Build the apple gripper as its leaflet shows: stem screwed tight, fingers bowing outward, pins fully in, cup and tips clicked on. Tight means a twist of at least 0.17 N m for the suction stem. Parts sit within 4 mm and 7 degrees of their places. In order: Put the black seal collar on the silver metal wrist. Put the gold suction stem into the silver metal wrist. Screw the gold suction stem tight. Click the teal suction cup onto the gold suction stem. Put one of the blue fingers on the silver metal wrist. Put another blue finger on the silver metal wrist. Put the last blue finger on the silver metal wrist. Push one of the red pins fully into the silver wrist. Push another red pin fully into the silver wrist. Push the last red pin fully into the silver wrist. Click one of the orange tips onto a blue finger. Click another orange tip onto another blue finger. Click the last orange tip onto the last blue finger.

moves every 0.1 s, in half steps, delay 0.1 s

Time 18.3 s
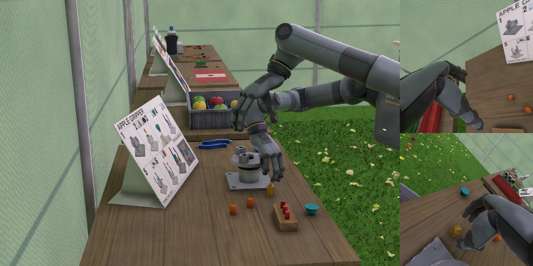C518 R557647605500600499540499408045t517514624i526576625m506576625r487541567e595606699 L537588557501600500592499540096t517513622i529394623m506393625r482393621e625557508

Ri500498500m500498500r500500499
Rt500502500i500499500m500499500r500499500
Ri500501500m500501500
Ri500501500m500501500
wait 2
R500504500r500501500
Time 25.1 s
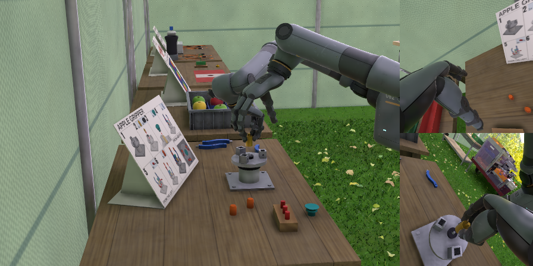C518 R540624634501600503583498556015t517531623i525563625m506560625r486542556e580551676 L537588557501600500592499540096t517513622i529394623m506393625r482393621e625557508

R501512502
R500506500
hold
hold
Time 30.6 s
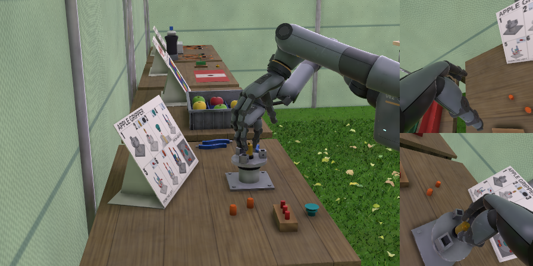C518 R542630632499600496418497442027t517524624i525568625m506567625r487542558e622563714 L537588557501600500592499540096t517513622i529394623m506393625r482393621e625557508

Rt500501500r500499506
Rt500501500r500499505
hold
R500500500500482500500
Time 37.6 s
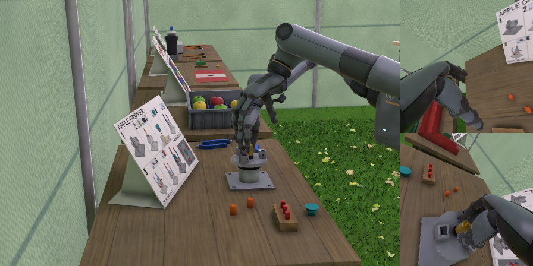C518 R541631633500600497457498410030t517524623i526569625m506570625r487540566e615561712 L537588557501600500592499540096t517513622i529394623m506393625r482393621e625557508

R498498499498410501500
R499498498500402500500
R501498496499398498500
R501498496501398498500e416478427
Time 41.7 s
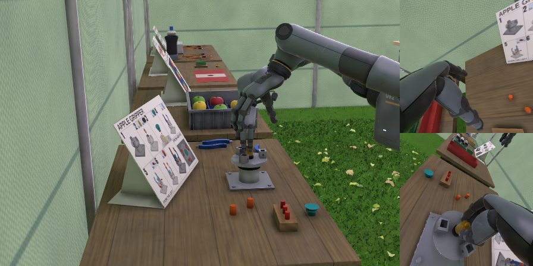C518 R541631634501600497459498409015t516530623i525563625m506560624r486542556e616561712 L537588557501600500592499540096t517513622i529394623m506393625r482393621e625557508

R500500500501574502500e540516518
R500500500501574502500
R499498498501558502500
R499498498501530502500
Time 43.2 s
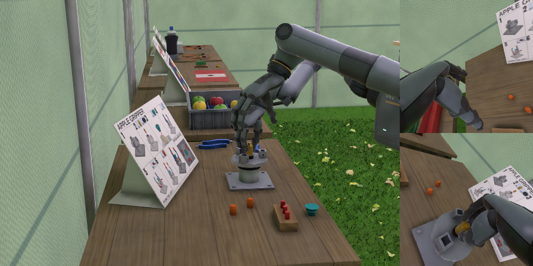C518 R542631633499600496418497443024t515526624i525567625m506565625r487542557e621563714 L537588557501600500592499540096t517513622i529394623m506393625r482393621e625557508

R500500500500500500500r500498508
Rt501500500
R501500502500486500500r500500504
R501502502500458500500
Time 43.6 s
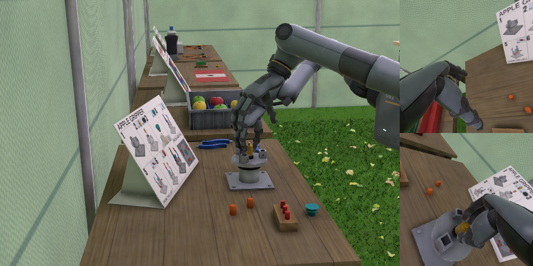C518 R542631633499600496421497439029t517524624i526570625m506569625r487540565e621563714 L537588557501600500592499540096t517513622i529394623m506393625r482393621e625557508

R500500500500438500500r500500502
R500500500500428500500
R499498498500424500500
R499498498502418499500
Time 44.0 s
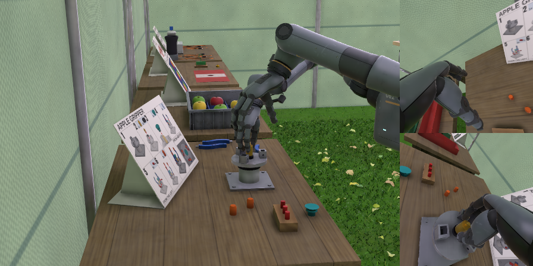C518 R541631634500600497458497409029t517524624i526570625m506569625r487540567e616561713 L537588557501600500592499540096t517513622i529394623m506393625r482393621e625557508

R499498498502410499500
R499498498500402500500
R499498496499394498500
R501500498501390498500e409474423
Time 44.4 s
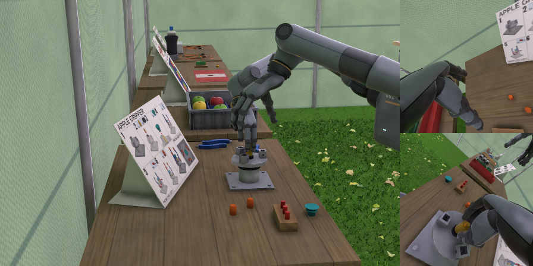C518 R541631634501600499527498404029t517524624i526570625m506569625r487540567e601556703 L537588557501600500592499540096t517513622i529394623m506393625r482393621e625557508

R501502498502388499500
R499500498502388499500
R502502499502390499500e436496424
R502502501504390499500
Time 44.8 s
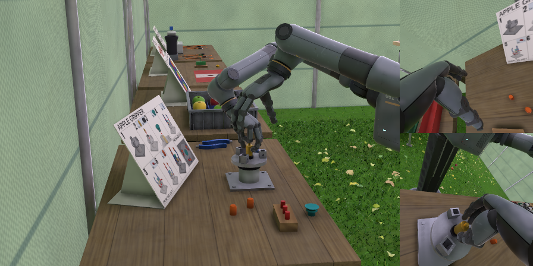C518 R541631634501600500589499453029t517524624i526570625m506569625r487540567e585554687 L537588557501600500592499540096t517513622i529394623m506393625r482393621e625557508

R501502502504388501500
R501502502504388501500e472498449
R501500502504388501500
R501500502504392501500e491492473
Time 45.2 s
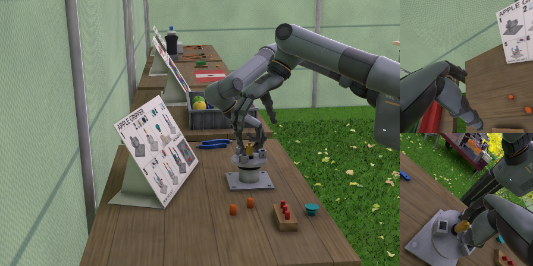C518 R541631634501600502594499533029t517524624i526570625m506569625r487540567e579554676 L537588557501600500592499540096t517513622i529394623m506393625r482393621e625557508

R501500502502408501500
R501500502502430501500t500504500i500495500m500496500
R501500502502462501500t500505500i499494500m500495500
Rt500505500i499494500m500495500
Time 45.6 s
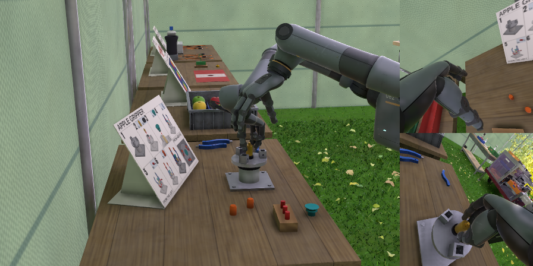C518 R541631634500600502565498576023t517527624i525566625m506566625r487540567e579553675 L537588557501600500592499540096t517513622i529394623m506393625r482393621e625557508

Rt500504500i499494500m500495500
Rt500499500i500499500m500495500
Rt500499500i500499499m500495500
Rt500503499i500495498m500499499
Rt501514497i499490498m500495498r500500498
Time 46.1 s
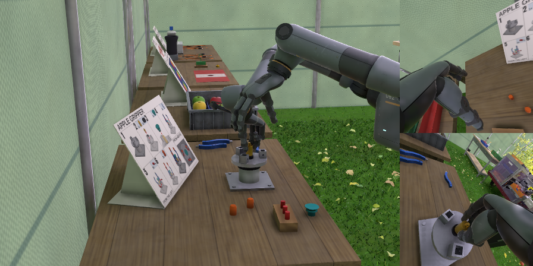C518 R541631634499600503565498576018t517528624i525564625m506561625r487540567e579553675 L537588557501600500592499540096t517513622i529394623m506393625r482393621e625557508

Rt502520494i499487497m500492496r500500497
hold
R500500500500508500500t502519494i499487496m500491496r500500497
R500500500500534500500t502519494r500500497e496498493
R500500500500564500500t503520494r500500497
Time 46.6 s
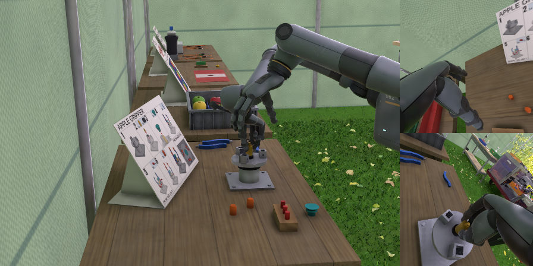C518 R541631634499600503573498569015t516530623i525563625m506560624r487540563e578553675 L537588557501600500592499540096t517513622i529394623m506393625r482393621e625557508

R500500500500590500500t503521493i499487495r500500497
R500500500498606501500t504524492i499485495m500490496r500500497e508506521
R500500500498610501500t504526491i499484495m500489495
R500500500498610499500r500501498
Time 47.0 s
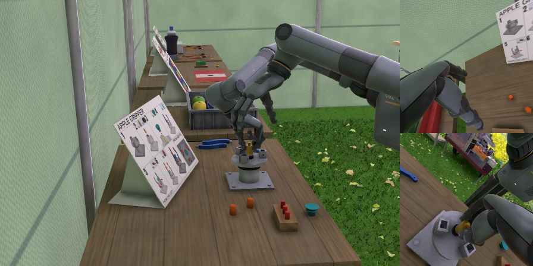C518 R541632634501600503600499502015t516530623i525562625m506560624r487540559e580554679 L537588557501600500592499540096t517513622i529394623m506393625r482393621e625557508

R500500500498610499500i499484494e535498555
R500500500500608500500m500490495r500501499
R500500500500610500500
R500500500498612501500r500501499
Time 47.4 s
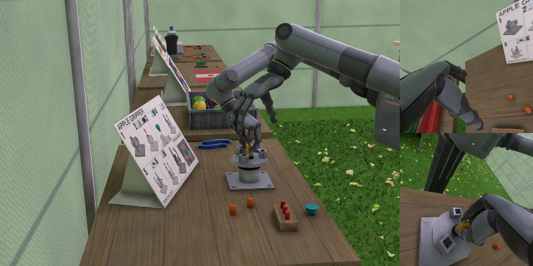C518 R541632634502600501569499428015t516530624i525562625m506560624r487541558e590554692 L537588557501600500592499540096t517513622i529394623m506393625r482393621e625557508

R501500502498610501500
R501500502500608500500
R501500502499604498500
R501500502498596501500
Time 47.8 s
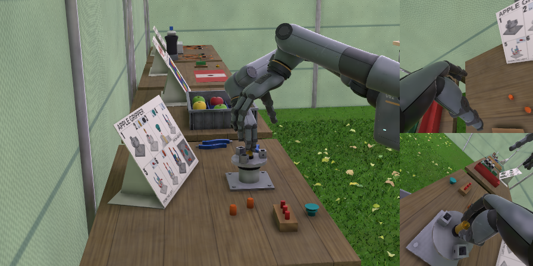C518 R541631634502600499497499400015t516530624i525562625m506560624r487542557e607558707 L537588557501600500592499540096t517513622i529394623m506393625r482393621e625557508

R501500502498588501500e570530539
R500500500501580502500t505526490r500501499
R500500500501576502500
R500500500501574502500
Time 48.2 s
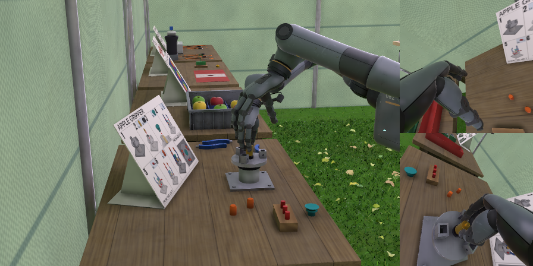C518 R541631633500600496440497420014t516530623i525562625m506560624r486543556e619562714 L537588557501600500592499540096t517513622i529394623m506393625r482393621e625557508

R500500500500568500500
R499500498501542502500e505504503
R499500498501516502500
hold
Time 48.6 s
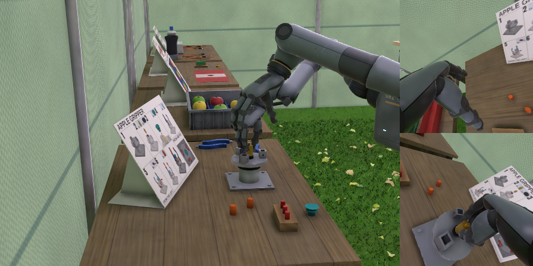C518 R542631633499600496418497443015t516530623i525562625m506560624r486543556e622563715 L537588557501600500592499540096t517513622i529394623m506393625r482393621e625557508

hold
Rt504520494i499488496m500493497
Rt501507498i500496499m500497499
Rt500499500i500501500m500501500
Rt500499500i500501500m500501500
Rt500499500i500502500m500502500
Rt500499500i500502500m500503500
Rt501496500i501506500m500507500r500499502
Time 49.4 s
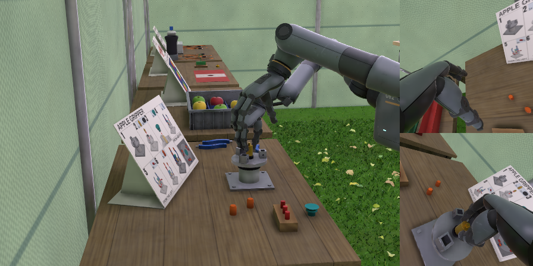C518 R542631633499600496418497443020t515527624i525564625m506562625r486543556e621563714 L537588557501600500592499540096t517513622i529394623m506393625r482393621e625557508

Rt501495500m500507500r500499505
Rr500499505
Rt501499500r500499505
R501500502500494500500t501501500r500499505
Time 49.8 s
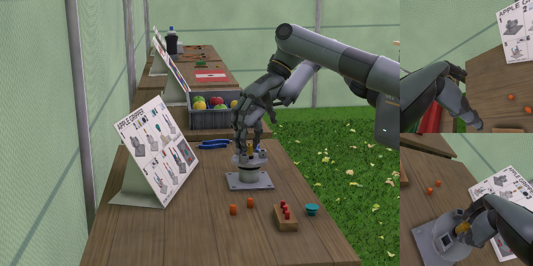C518 R542631632499600496418497443031t516522624i526570625m506569624r487542561e621563714 L537588557501600500592499540096t517513622i529394623m506393625r482393621e625557508

R501500502500470500500r500499505
R500500500500444500500t500501500
R499498498500430500500
R499500498500426500500
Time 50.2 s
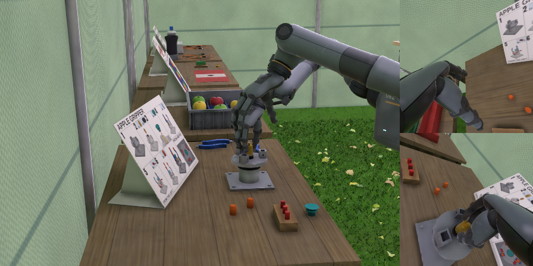C518 R542631633499600496436497423030t517523624i526570625m506570625r487541566e619562714 L537588557501600500592499540096t517513622i529394623m506393625r482393621e625557508

R499498498500420500500
R499498498502414499500
R499498498502406499500
R499498498499398498500e413464438
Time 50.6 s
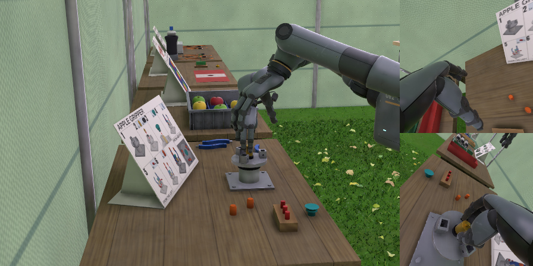C518 R541632634500600498491498400030t517524624i526570625m506570625r487541566e607558707 L537588557501600500592499540096t517513622i529394623m506393625r482393621e625557508

R499498498499392498500
R499496496502388499500
R501502498502388499500
R502502499502388499500e429498421
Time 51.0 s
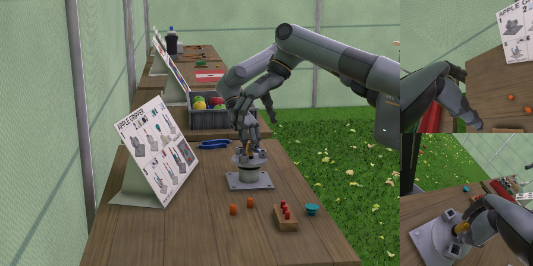C518 R541631634501600500564499423030t517524624i526570625m506570625r487541566e590554692 L537588557501600500592499540096t517513622i529394623m506393625r482393621e625557508

R502502501504388499500
R500500500504388501500e455500433
R500502500504388501500
R500500500504388501500e478496456
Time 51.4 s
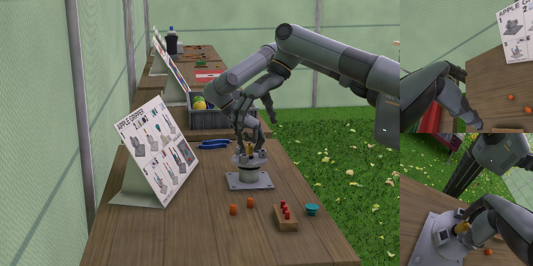C518 R541632634501600501600499495030t517524624i526570625m506570625r487541566e580554679 L537588557501600500592499540096t517513622i529394623m506393625r482393621e625557508

R501500502504388501500
R501498502502402501500e495490483
R501500502502418501500t500502500i500496499m500498500
R501500502502450501500t500505500i499493499m500495500
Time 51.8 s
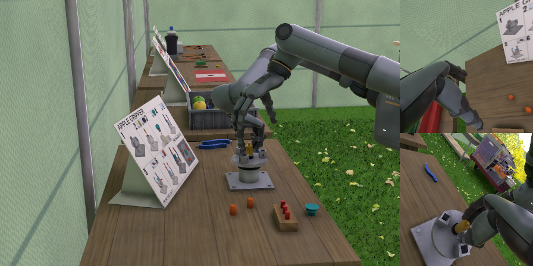C518 R541632634500600502576499565029t517524624i526570625m506569625r487541566e579553675 L537588557501600500592499540096t517513622i529394623m506393625r482393621e625557508

R500500500502480501500t500505500
Rt500505500i500496500m500495500
Rt500504500i500501500m500495500
Rt500499500m500495500
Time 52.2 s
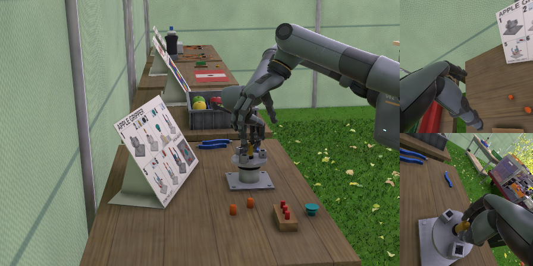C518 R541632634499600503565498576019t517529624i525565625m506564625r487541566e579552675 L537588557501600500592499540096t517513622i529394623m506393625r482393621e625557508

Rt500499500m500498500
Rt501509498i499494499m500497498
Rt502518495i499490498m500493496r500500497
hold
R500498500500502500500t502518494i499490497m500492496r500500497
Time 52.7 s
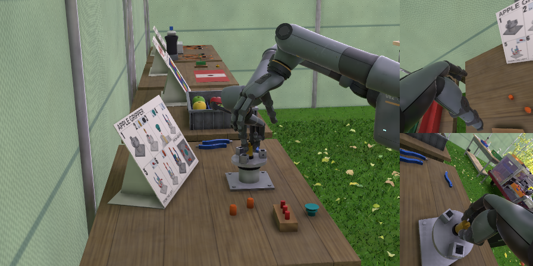C518 R541632634499600503565498576016t517531623i525565625m506561624r487541564e579553675 L537588557501600500592499540096t517513622i529394623m506393625r482393621e625557508

R501498502500524500500m500492497r500500497
R501500502500552500500
R501500502500580500500r500500497e501502502
R501498502500600500500t503520493i499489496m500491496r500500497
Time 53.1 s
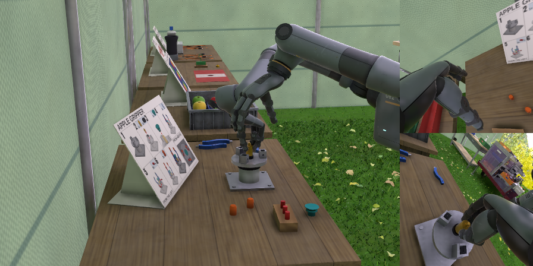C518 R541632634500600503587499549015t516531623i525564625m506561624r487541561e578553675 L537588557501600500592499540096t517513622i529394623m506393625r482393621e625557508

R500498500498608499500t503523492i499488496m500490496
R502498501498610499500t504525491i499487496m500489495r500501497e521502542
R502498499498612501500
R502498499500610500500
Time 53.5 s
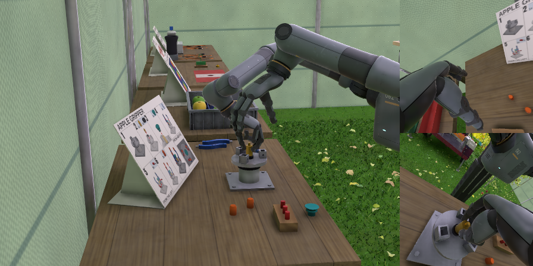C518 R540632634501600502595499469015t516531623i525564624m506560624r487542557e583554683 L537588557501600500592499540096t517513622i529394623m506393625r482393621e625557508

R502498499499610498500m500490496r500501499e553500569
R502498499498610499500
R504498499498610501500
R504498501500610500500
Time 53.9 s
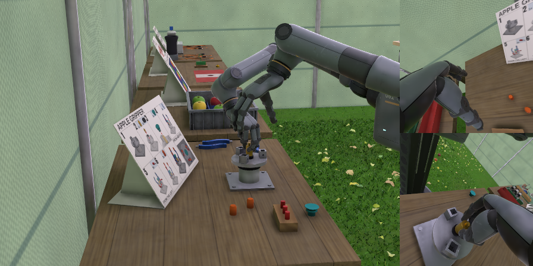C518 R541632634502600500543499410015t516531623i525564624m506560624r486543556e596555699 L537588558501600500592499540096t517513622i529394623m506393625r482393621e625557508

R502500501500606500500
R502500499500600500500
R502500499501592502500
R502500499501584502500e563528533
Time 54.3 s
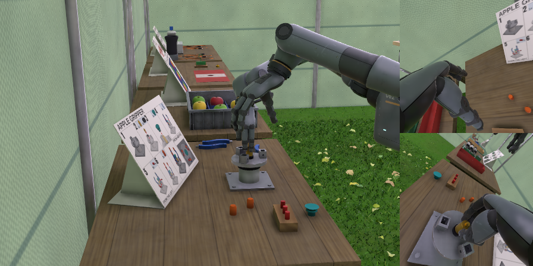C518 R541632634501600498470498405015t516531623i525564625m506560624r486543556e613560711 L537588557501600500592499540096t517513622i529394623m506393625r482393621e625557508

R502500499499578502500
R501500498499574502500
R499500498501572502500
R499500496501552502500
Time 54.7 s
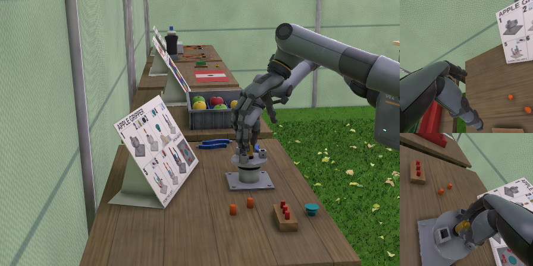C518 R542631633500600496425497434015t516531623i525564625m506560624r486543556e621563714 L537588557501600500592499540096t517513622i529394623m506393625r482393621e625557508

R499498496501524502500
hold
hold
Rt504524491i499488496m500491496
Rt502512497i500494498m500496498
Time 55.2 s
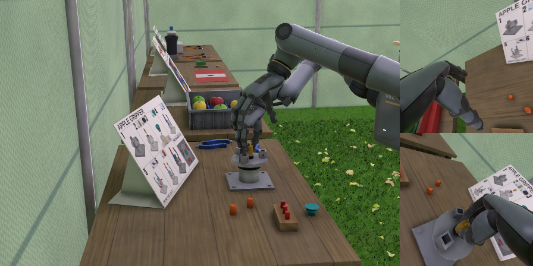C518 R542631633499600495418497443016t516530624i525564625m506561624r486543556e622563715 L537588557501600500592499540096t517513622i529394623m506393625r482393621e625557508

Rt500499500i500501500m500499500
Rm500501500
Rt500499500i500502500m500502500
Rt500499500i500502500m500503500
Rt500498500i500504500m500504500
Rt501496499i500505500m500507500r500499504
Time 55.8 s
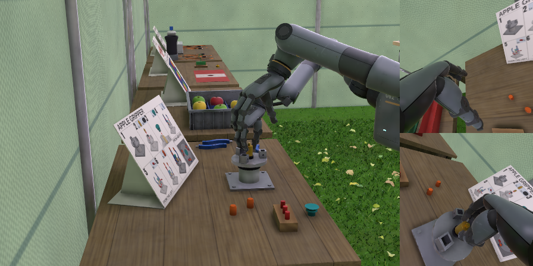C518 R542631633499600496418497443021t515527624i525566625m506563625r486543556e621563714 L537588557501600500592499540096t517513622i529394623m506393625r482393621e625557508

Ri500503500r500499505
Rt501498500r500500506
Rr500499506
R501502502500482500500
